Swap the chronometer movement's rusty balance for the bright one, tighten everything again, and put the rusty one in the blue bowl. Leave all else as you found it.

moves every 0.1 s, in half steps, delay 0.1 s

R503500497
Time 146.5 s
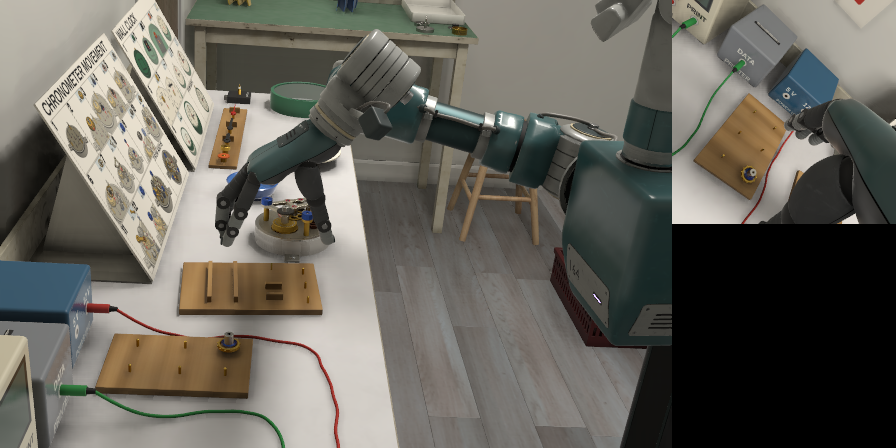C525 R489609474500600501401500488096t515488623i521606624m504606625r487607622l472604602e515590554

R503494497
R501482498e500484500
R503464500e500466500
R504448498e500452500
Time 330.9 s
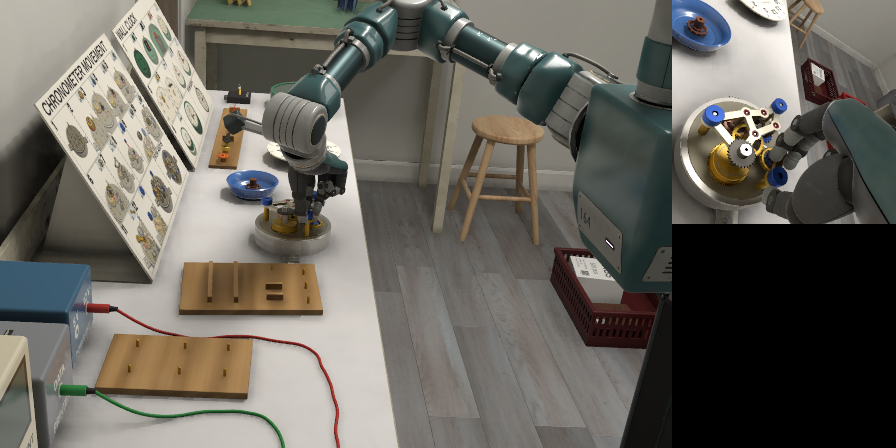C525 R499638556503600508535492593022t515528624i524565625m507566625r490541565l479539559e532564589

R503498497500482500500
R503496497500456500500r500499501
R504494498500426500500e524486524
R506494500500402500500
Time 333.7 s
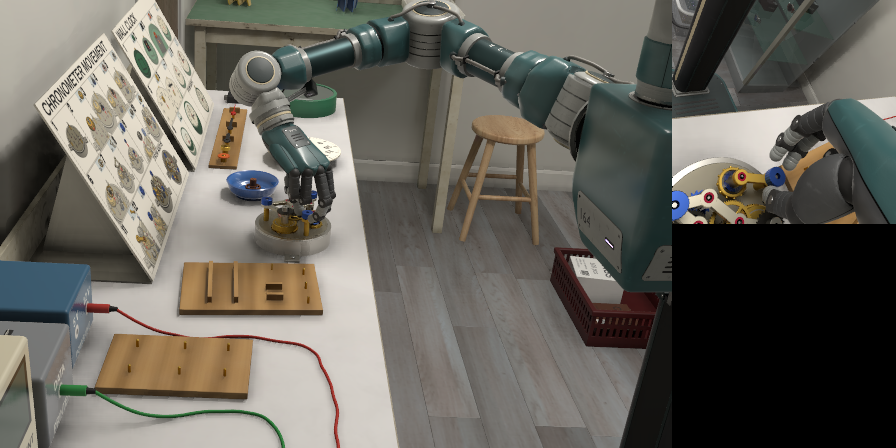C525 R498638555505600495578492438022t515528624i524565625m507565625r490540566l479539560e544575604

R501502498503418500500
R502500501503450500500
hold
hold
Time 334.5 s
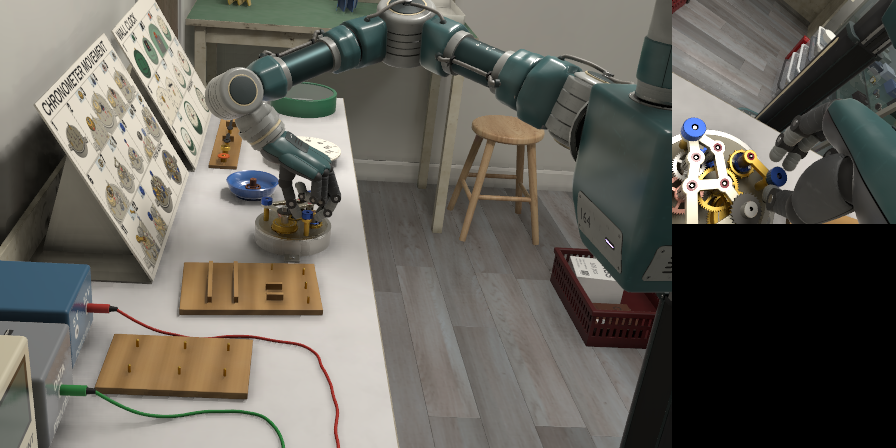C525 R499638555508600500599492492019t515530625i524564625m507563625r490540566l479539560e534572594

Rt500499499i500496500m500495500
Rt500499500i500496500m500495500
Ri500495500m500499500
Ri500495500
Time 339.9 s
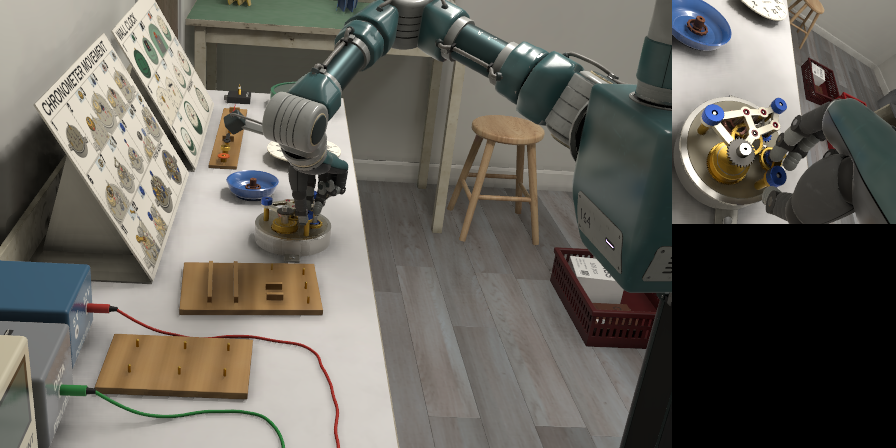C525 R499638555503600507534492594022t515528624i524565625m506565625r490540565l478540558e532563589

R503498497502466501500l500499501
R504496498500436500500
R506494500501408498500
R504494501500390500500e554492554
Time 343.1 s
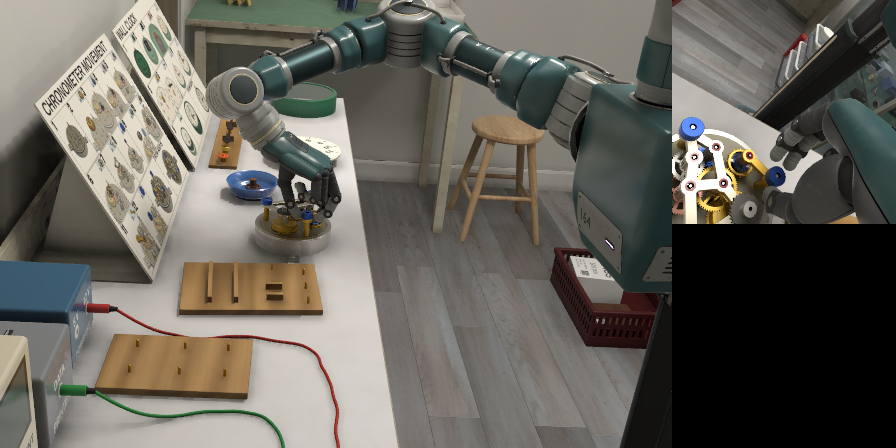C525 R499638555508600499599492492022t515528624i523565625m506565625r490540566l478539560e535573595

Rt500504500i500496500m500496500
hold
Rt500504500i500496500m500496500
Rt500499500i500496500m500496500
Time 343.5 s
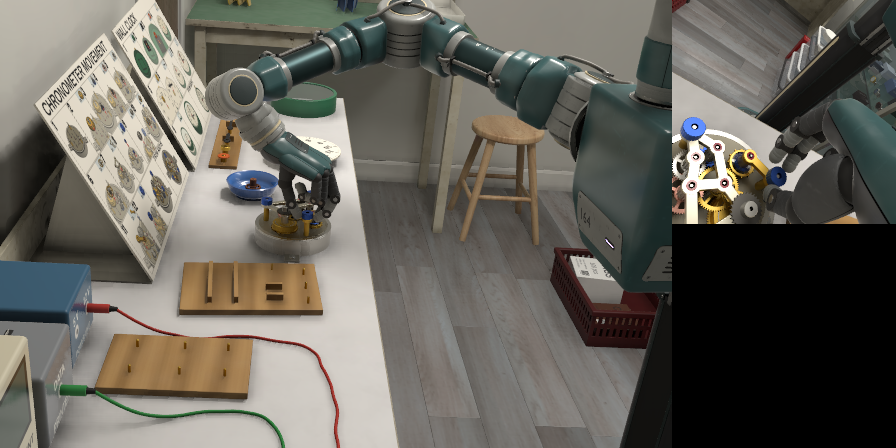C525 R499638555508600500599492492017t515530624i524562625m506562625r490540566l478539560e534573595

Rt500498500i500496500m500496500
Ri500495500m500495500
Ri500495500m500495500
Rt500501500i500499500m500499500
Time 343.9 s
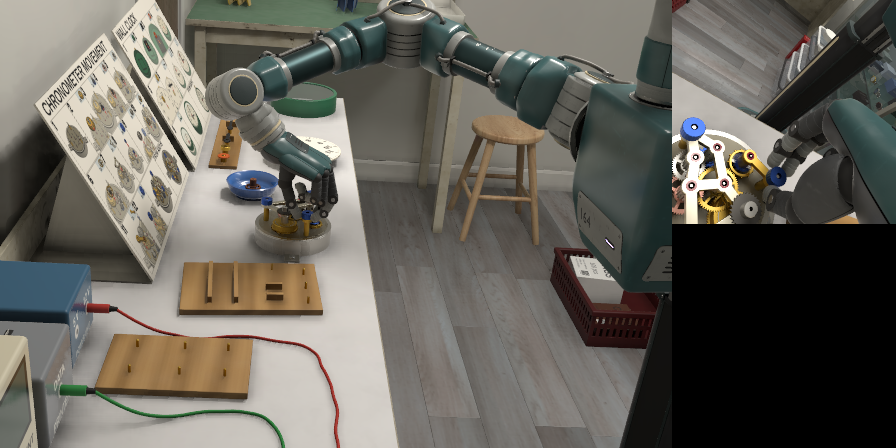C525 R499638555508600500599492492014t515529624i524558625m506558625r490540566l478539560e534573595

Rt501506499i499498499m500498499r500500499l501500499
Rt501512497i499496498m500496497r500500497l501501497
Rt501515496i499493497m499494496
Rt501513496r500500497l501500497
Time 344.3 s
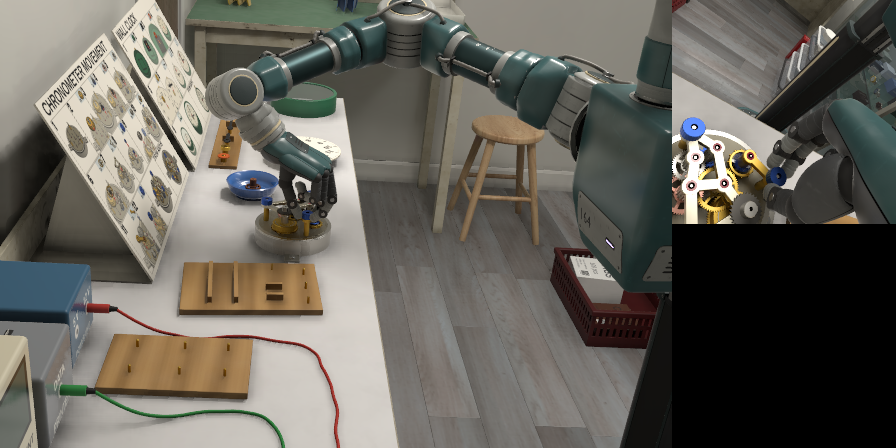C525 R499638555508600500599492492011t515531624i524557625m507557625r490540564l479539557e534573595

R503498500500512500500t500508498i499496498m500496498r500500497l500500498e505496504
R503498500500536500500r500500497l500500498
R503498500500568503500r500500497l500500498
R503500500500596503500r500500497l500501498e551512552
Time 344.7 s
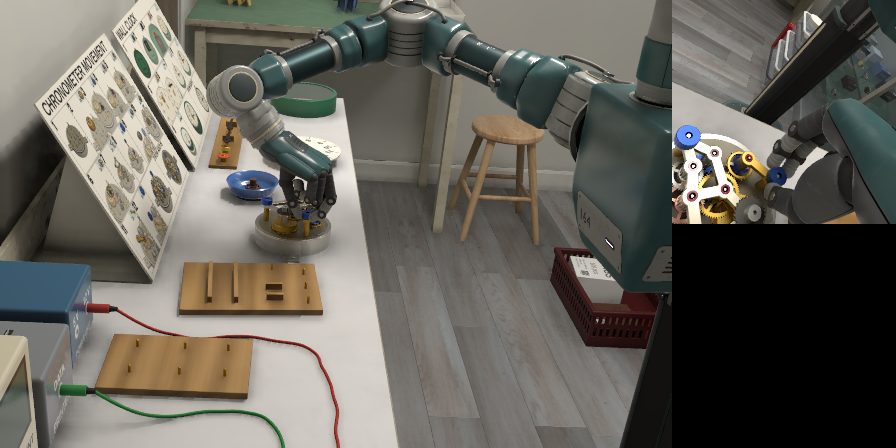C525 R499638555508600499597492476010t514532624i524557625m507557625r491540561l479540555e535572596

R503498500499612502500
R503498500499616502500t502510498i499495499m499494498r499501498l500501498e584514568
R504500498499618502500t503511497
R504500498502618501500t503511497i498494498m499493497l500501498
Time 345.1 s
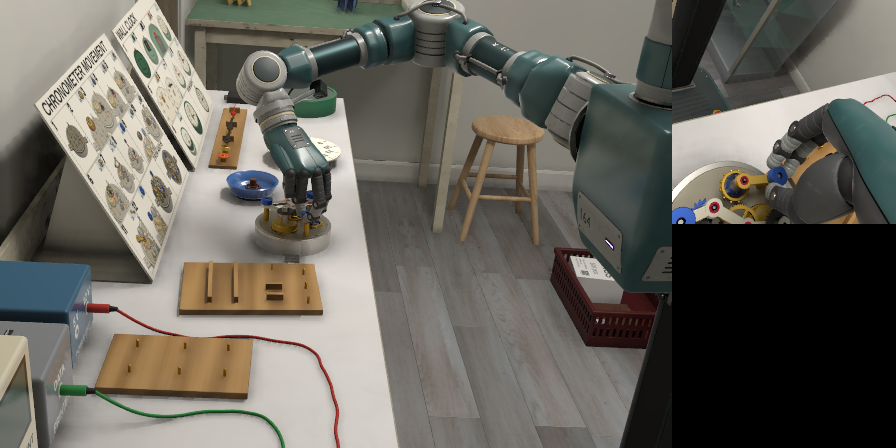C525 R498638555504600494553493416010t514532624i524557625m506557625r490540558l479541552e549575608

R504500498500616503500r500501499
R504500498500612503500
R506500500500606503500r500502499
R504500498499594502500
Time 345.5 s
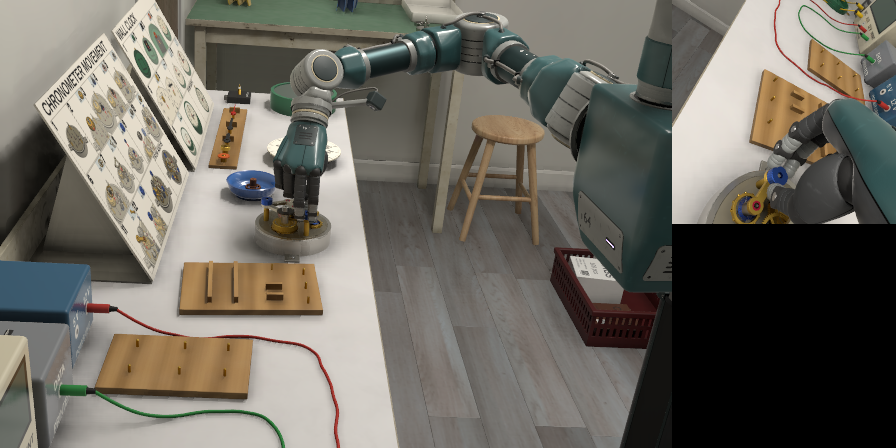C525 R498638555499600494477493403009t511533624i523557625m506557625r490541557l478542551e570581619

R504500498499586502500t509511497i499493497
R505500497502582501500
R508500494502580501500t513509498i499491497m500496498
R509500492502580501500
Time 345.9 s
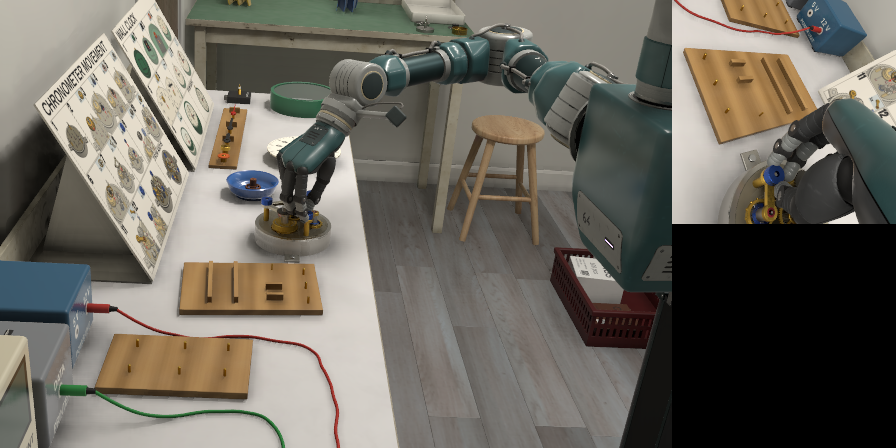C525 R498638556495600496426493433003t507537622i524558625m505553623r490543556l478542551e583586622

R509500492500580500500t509506499i498493498
R509500492500582500500t509506499i498491497m500496499
R508500491502584501500
R505500491502590501500
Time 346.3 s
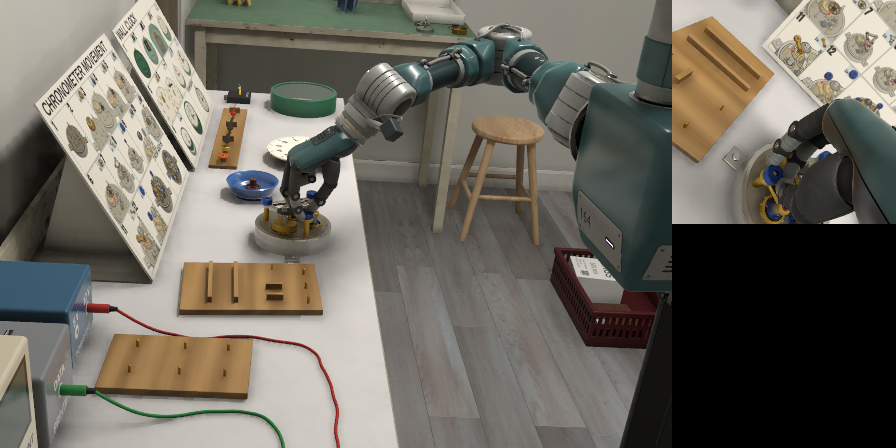C525 R498638556493600499402493484001t507539621i525558626m506552624r490543556l478542551e582586622

R504500490502602501500
R502500489502610501500e367458449
R500500487502614501500e359454428
R502500489502616501500e368458415
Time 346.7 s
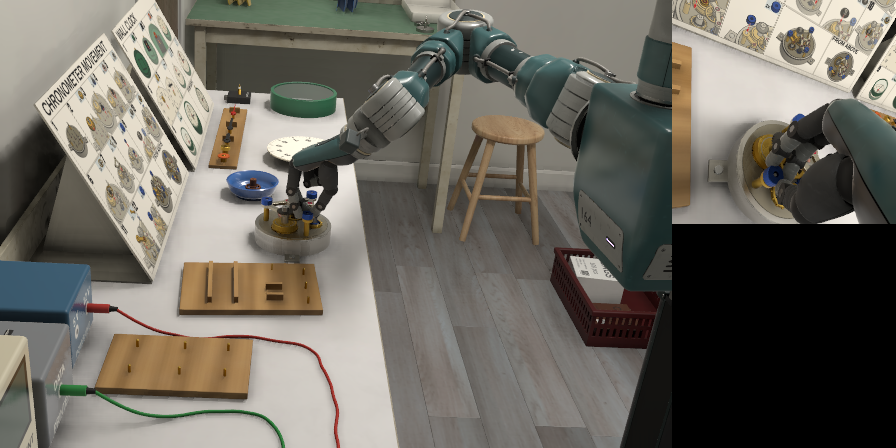C525 R499638557494600503415493552002t506538622i525557625m506553624r490543556l478542551e563580616

R504500490503618500500e388466416
R504500493503618500500e407456412
R504500493501618498500e429444417
R505500497501608498500t512510498i498494498m498485494e450454433
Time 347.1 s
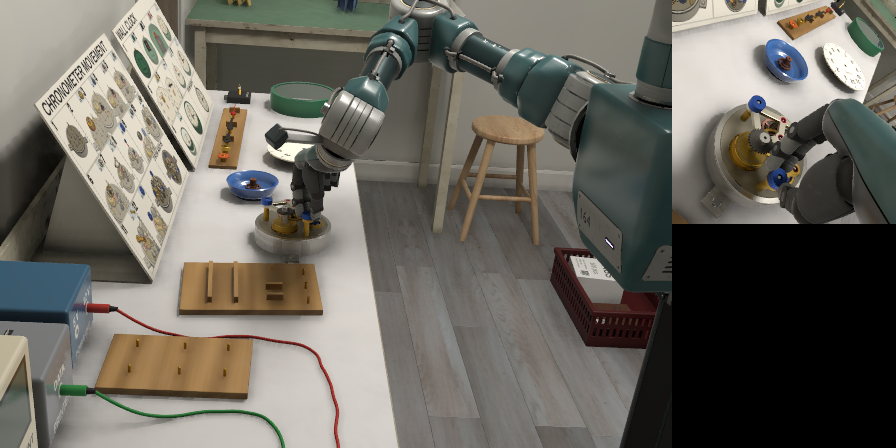C525 R498638556497600507480492598008t503536622i524554624m508564628r490543556l478542551e540572600

R510502498501590496500e468470451
R514502499501562496500t508511498i499498500m497482493l500500501e481480467
Rt505504499i501506501m496489494r500499502l501499503
R518502494498510496500t503495501i501513503m496496496r500498507l501498507
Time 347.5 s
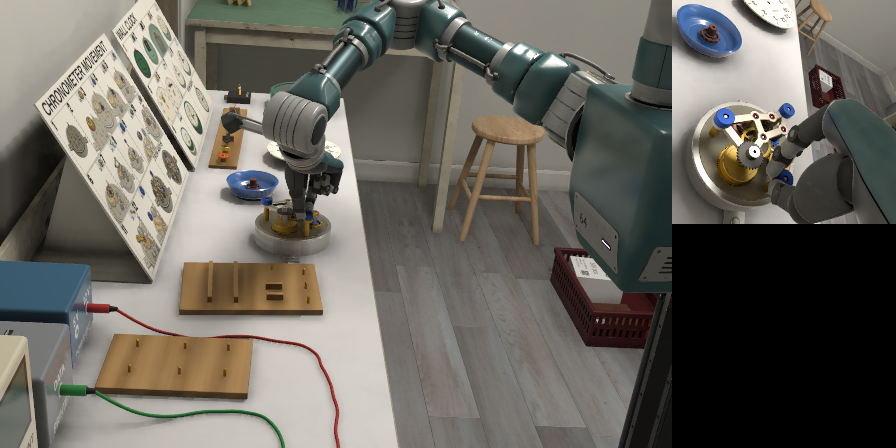C525 R496638556501600508533492594007t513536623i522550623m511566629r490543556l478542551e532563589

R518502494t501493501i501514502m496499496r500498508l500498504
R518500494500502494500t500492501m495499497r500499506
Rt500496500m495498497r500499503l500500502
Rm494497497r500500502
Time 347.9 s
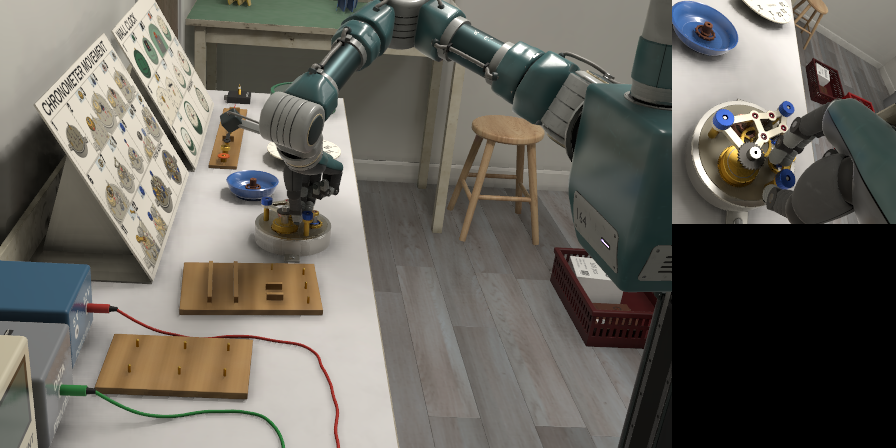C525 R496638556500600508534493594022t515529624i523563625m511568627r490540565l478539556e532563589

R522498496m494496497
Rm494495497l500500502
Rm494494497
Rm494494497
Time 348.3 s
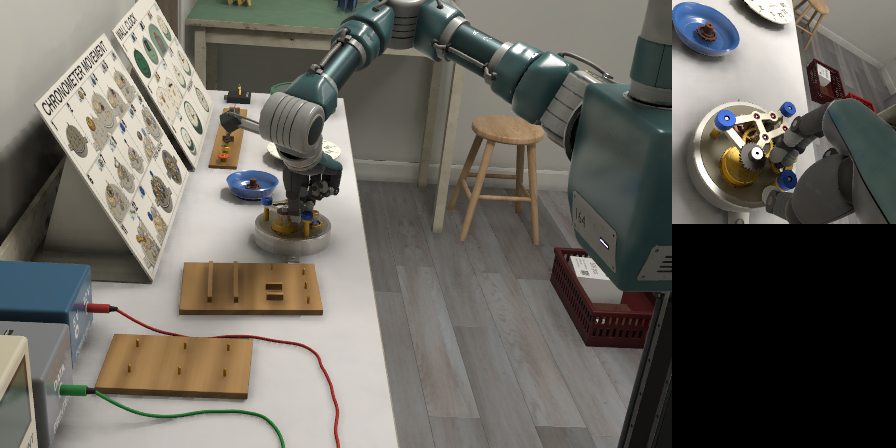C525 R496639556500600508534493594023t515528624i523565625m509568626r490540566l478539559e532563589

Rm494493497l501500500
Rm494493496
R524498494m494493496
R519498493m494492496
R514498493
R511496494m495492496
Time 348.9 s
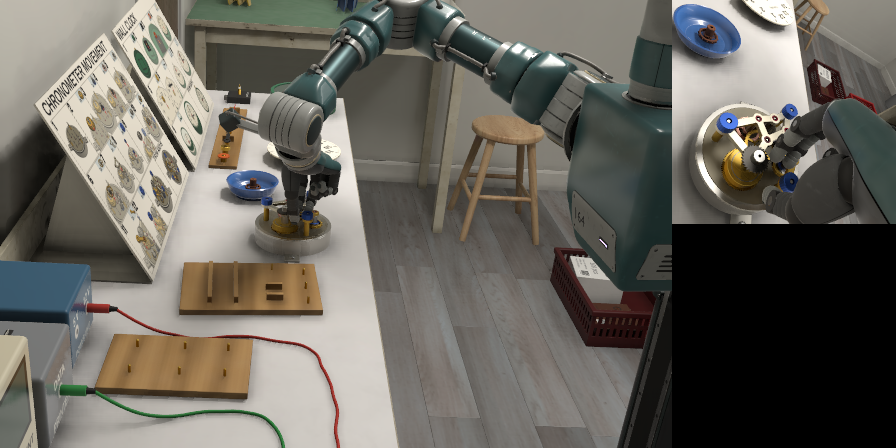C525 R495639557500600508534493594023t515528624i523565625m507567625r490540566l479539559e532563589

R511494494
R512492492m497492496
R516490490500498494500m497492496
R520490489499490492500
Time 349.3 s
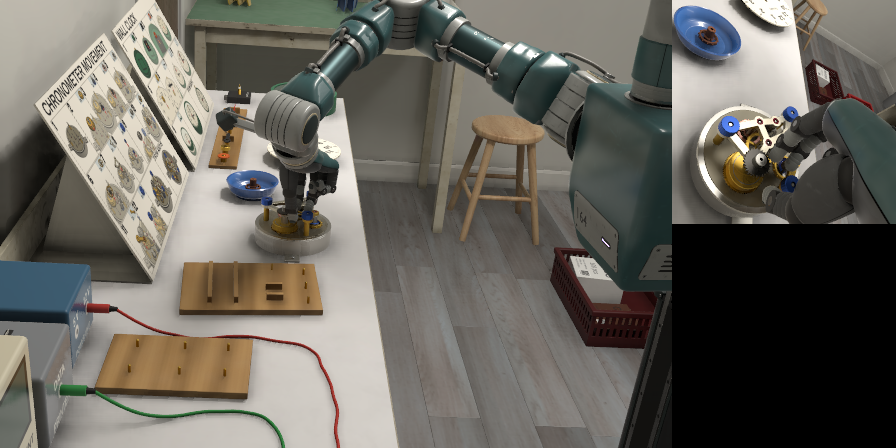C525 R495638557501600508534492594022t515528624i523565625m504565625r490540566l479539559e532563588

R517492493500484494500m500499500
R508500499500484494500m503504503
R507502501500486494500m503506503
R507500498m503504502
